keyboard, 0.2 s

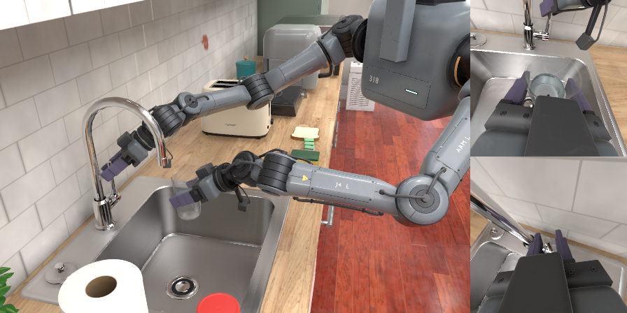R -352 496 935, -78 60 -20, -24 1 97, 28. L -145 529 871, -80 50 34, 39 0 92, 74. Base. Camera 624, -1 44 90, 100 3 0

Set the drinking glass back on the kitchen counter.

R> z11 L> d31 f2 w34 x10
